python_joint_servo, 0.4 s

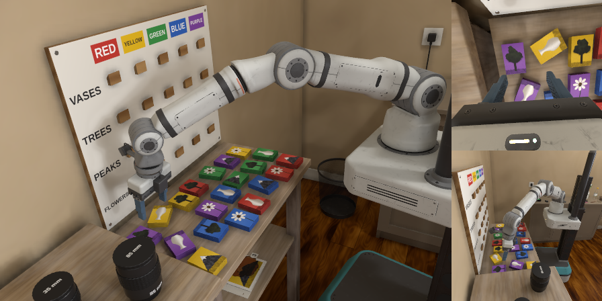R joints -58 66 47 -11 62 53, 496 621 874, 20 -1 -98, 16 -99 4, 72. Torso joints 500. Camera -200 1028 1436, 62 -63 -47, -74 -66 -9
arm.servo_j([-1.010, 1.147, 0.820, -0.200, 1.084, 0.930])
arm.gripper.move(0.072)
torso.move(0.500)

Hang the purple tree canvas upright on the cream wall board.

arm.servo_j([-1.012, 1.299, 0.638, -0.224, 1.039, 0.926])
